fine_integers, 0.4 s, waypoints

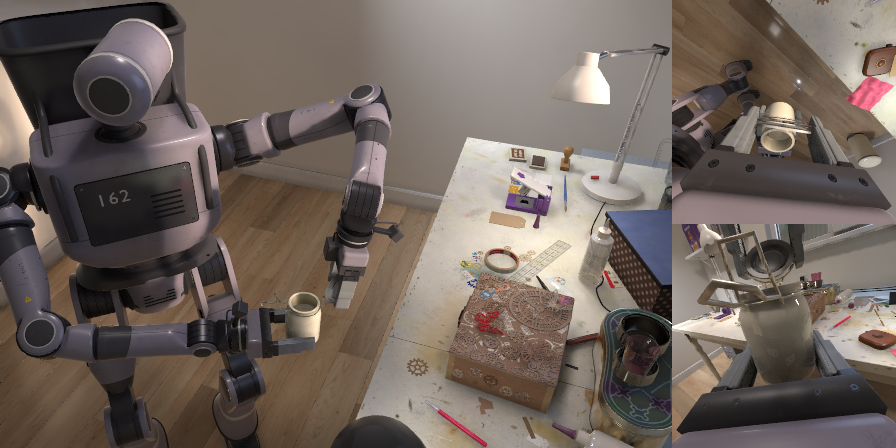R 422 245 116, 26 96 -5, 97 -26 0, 72. L 439 310 216, -5 -20 -98, 96 -27 1, 67. Camera 1210 -53 995, -73 34 -59, 42 91 0
42153,24516,11643,-14443,-11043,-13716,7159,43890,31001,21553,23932,18064,-2417,6747

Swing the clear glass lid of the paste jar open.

42146,24428,11562,-14487,-10919,-13739,6165,43845,31164,21670,23951,18136,-2351,8640
